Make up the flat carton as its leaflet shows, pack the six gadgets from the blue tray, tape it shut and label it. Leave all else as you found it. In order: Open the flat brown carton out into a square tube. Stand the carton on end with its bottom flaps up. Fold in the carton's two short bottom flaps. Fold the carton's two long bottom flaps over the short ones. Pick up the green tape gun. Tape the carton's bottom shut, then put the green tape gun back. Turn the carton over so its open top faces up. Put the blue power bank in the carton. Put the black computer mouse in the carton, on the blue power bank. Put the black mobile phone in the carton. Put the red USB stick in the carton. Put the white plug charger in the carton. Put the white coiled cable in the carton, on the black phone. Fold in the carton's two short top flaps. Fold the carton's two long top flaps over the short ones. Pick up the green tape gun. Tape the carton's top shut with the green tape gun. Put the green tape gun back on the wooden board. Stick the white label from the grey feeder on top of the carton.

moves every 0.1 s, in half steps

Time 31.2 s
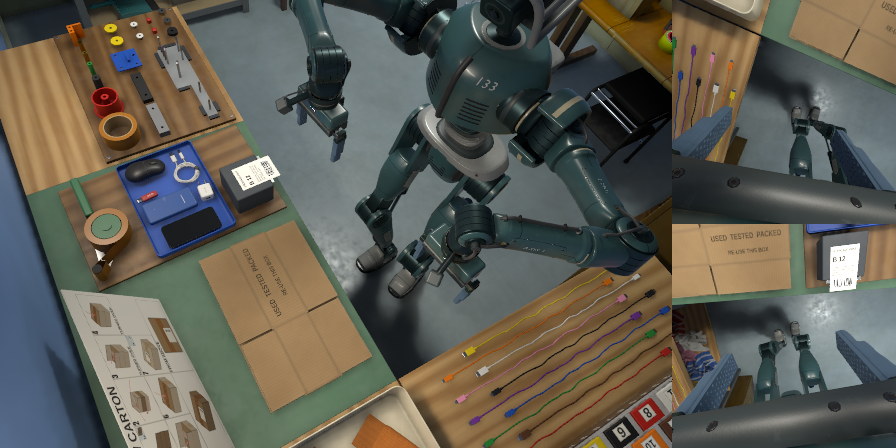C561 R513716418501600500439501579110e502673493 L575730346500600499438500579110e650687346

B517536476
B517534476
B516532478
B515530479
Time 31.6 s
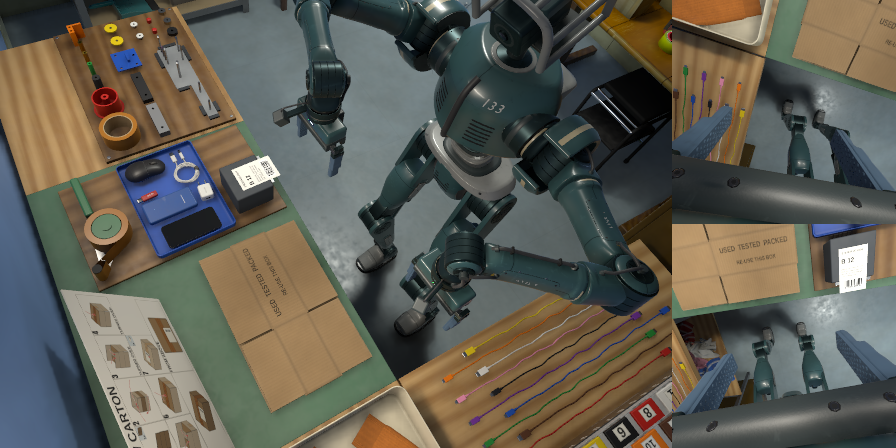C561 R513716409501600500445501583110e507673484 L569729333500600499444500583110e644687328

B513528481
B512525483
B510522486
B508518488
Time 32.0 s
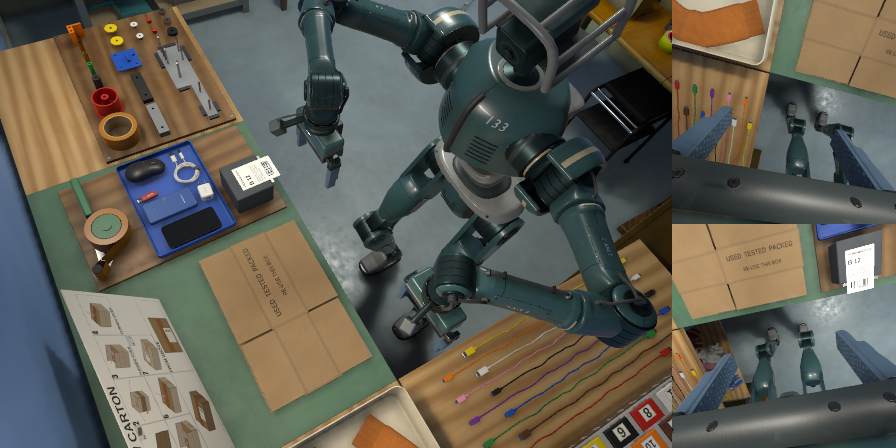C561 R512716403501600500449501586110e510673478 L564730323499600499448500586110e639687314

B507515490
B505511492
B503507495
hold
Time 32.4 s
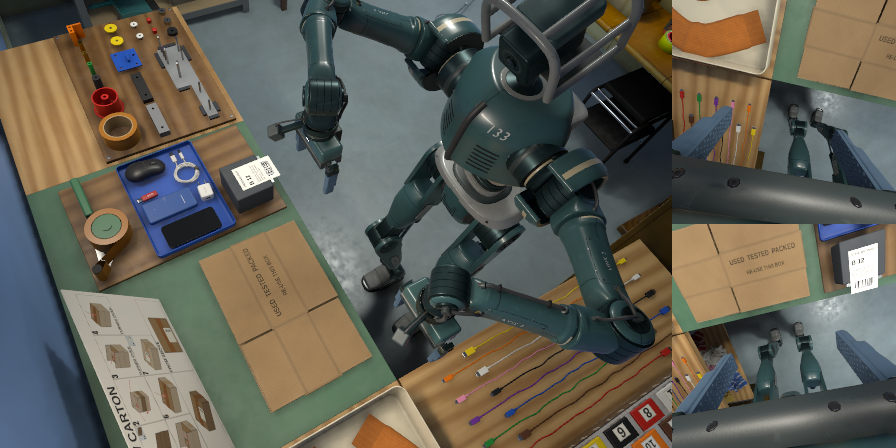C561 R512716400501600500451501587110e512673475 L562730319499600500450500587110e636687308

hold
hold
hold
hold
hold
